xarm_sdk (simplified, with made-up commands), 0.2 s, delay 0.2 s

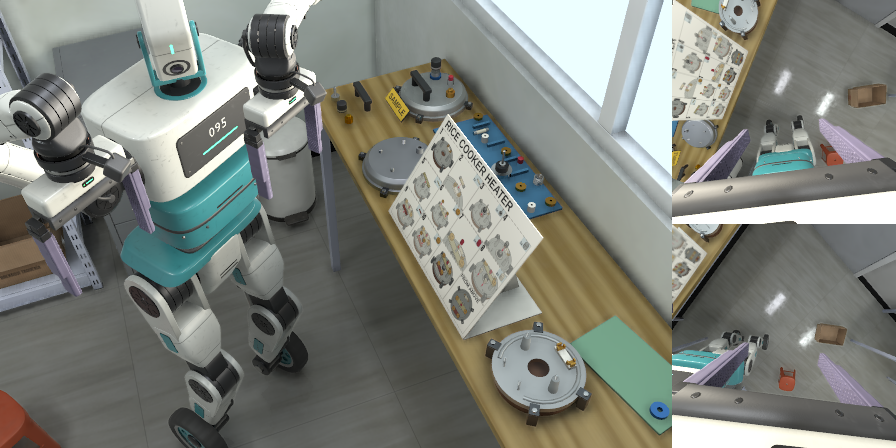R 325 -390 550, 0 0 -100, 0 -100 0, 128. L 369 -45 472, 0 0 -100, 0 -100 0, 128. Base. Camera 1018 -722 1299, -44 53 -72, 81 59 -6
right.set_servo_cartesian([325.5, -390.5, 549.8, -179.9, 0.0, 0.1])
right.set_gripper_position(850)
left.set_servo_cartesian([369.5, -45.0, 472.1, -179.9, 0.0, 0.0])
left.set_gripper_position(850)
base.move(0.0, 0.0, 0.0)

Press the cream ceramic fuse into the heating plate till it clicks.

right.set_servo_cartesian([326.1, -389.6, 549.8, -180.0, 0.0, 0.1])
left.set_servo_cartesian([369.7, -44.2, 472.1, -180.0, 0.0, 0.0])
base.move(34.9, 0.0, 0.5)
